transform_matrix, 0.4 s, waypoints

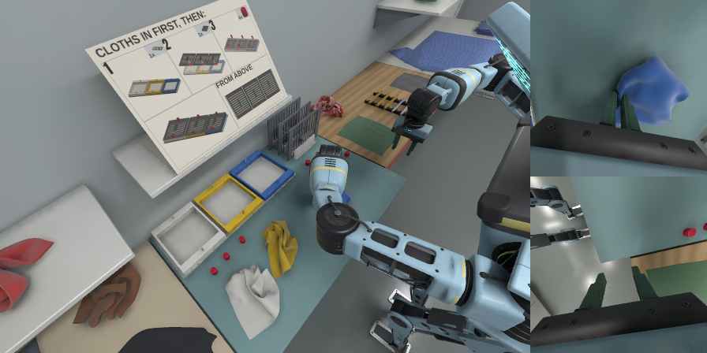R 412 -212 149, -1 0 -100, 100 0 -1, 46. L 559 70 30, -1 1 -100, -100 0 1, 9. Base. Camera 282 596 821, 50 -42 -76, -71 -69 -9
right matrix: 0.003 1.000 -0.011 0.412 1.000 -0.003 -0.001 -0.212 -0.001 -0.011 -1.000 0.149; gripper: 0.046
left matrix: 0.004 -1.000 -0.009 0.559 -1.000 -0.004 0.012 0.070 -0.012 0.009 -1.000 0.030; gripper: 0.009
base: 0.000 0.000 0.000

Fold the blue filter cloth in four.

left matrix: 0.005 -1.000 -0.009 0.560 -1.000 -0.005 0.012 0.070 -0.013 0.009 -1.000 0.032; gripper: 0.028
